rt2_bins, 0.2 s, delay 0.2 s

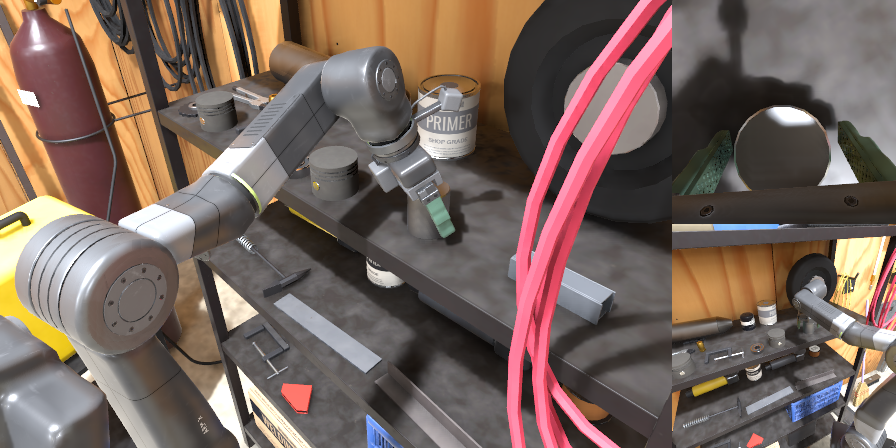R 372 -303 1404, 15 -38 -91, -93 -37 0, 90. Camera -276 -250 1829, 82 11 -57, 8 -99 -7

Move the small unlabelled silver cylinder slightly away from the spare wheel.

0 117 144 152 128 128 128 47
